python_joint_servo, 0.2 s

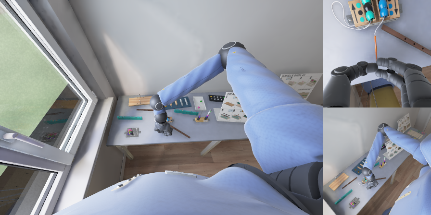R joints 86 19 -123 122 -68 -21 -60, 495 -58 35, 2 -9 -100, -32 -95 7, 0, tips 0 -9 158, 15 7 160, -15 7 159. Torso joints 718. Camera 131 -10 844, 61 -5 -79, -9 -100 0
arm.servo_j([1.507, 0.328, -2.138, 2.133, -1.184, -0.362, -1.051])
arm.gripper.move(0.000)
arm.move_thumb(0.000, -0.009, 0.158)
arm.move_index(0.015, 0.007, 0.160)
arm.move_middle(-0.015, 0.007, 0.159)
torso.move(0.718)

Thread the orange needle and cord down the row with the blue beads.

arm.servo_j([1.488, 0.328, -2.109, 2.146, -1.166, -0.413, -0.906])
arm.move_thumb(0.000, -0.005, 0.156)
arm.move_index(0.015, 0.002, 0.157)
arm.move_middle(-0.015, 0.005, 0.158)
